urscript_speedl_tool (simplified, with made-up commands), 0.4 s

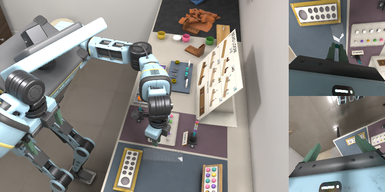R -291 694 478, 0 100 0, 42 0 91, 110. L 50 903 597, -1 100 -1, 48 1 88, 13. Base. Camera 1031, 0 73 68, 100 0 0

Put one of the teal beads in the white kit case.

right: speedl(in_tool([0.000, 0.000, 0.000, 0.00, 0.00, 0.00]), a=5)
right: rq_move(0)
left: speedl(in_tool([0.175, -0.062, 0.067, -0.02, -0.01, -0.43]), a=5)
left: rq_move(255)
set_base([0.000, 0.000, 0.000])
